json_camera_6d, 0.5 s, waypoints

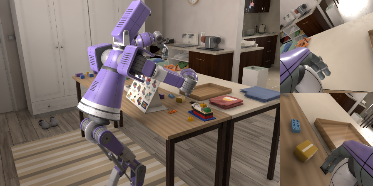R 357 18 1935, 3 95 30, 38 -29 88, 44, tips 15 18 124, 24 76 126, 7 76 126, -10 40 66. L 212 -298 2199, 3 95 30, -47 28 -84, 43, tips 15 -17 124, 24 -75 125, 6 -75 125, -10 -40 66. Base. Camera 1498, -3 -95 -30
{"right": {"position": [0.357, 0.018, 1.935], "rotation": [-0.925, -0.091, 0.370, 0.380, -0.289, 0.879], "gripper": 0.044, "thumb": [0.015, 0.018, 0.124], "index": [0.024, 0.076, 0.126], "middle": [0.007, 0.076, 0.126], "ring": [-0.010, 0.040, 0.066]}, "left": {"position": [0.212, -0.298, 2.199], "rotation": [0.884, 0.114, -0.454, -0.467, 0.279, -0.839], "gripper": 0.043, "thumb": [0.015, -0.017, 0.124], "index": [0.024, -0.075, 0.125], "middle": [0.006, -0.075, 0.125], "ring": [-0.010, -0.040, 0.066]}, "base": [0.000, 0.000, 0.000]}

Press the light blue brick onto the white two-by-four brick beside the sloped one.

{"right": {"position": [0.357, 0.018, 1.936], "rotation": [-0.925, -0.091, 0.370, 0.380, -0.288, 0.879], "gripper": 0.044, "thumb": [0.015, 0.018, 0.124], "index": [0.024, 0.076, 0.126], "middle": [0.006, 0.077, 0.126], "ring": [-0.010, 0.041, 0.066]}, "left": {"position": [0.213, -0.298, 2.200], "rotation": [0.884, 0.114, -0.454, -0.467, 0.277, -0.840], "gripper": 0.043, "thumb": [0.015, -0.018, 0.124], "index": [0.024, -0.076, 0.125], "middle": [0.006, -0.076, 0.125], "ring": [-0.010, -0.040, 0.066]}, "base": [0.127, 0.018, 0.115]}
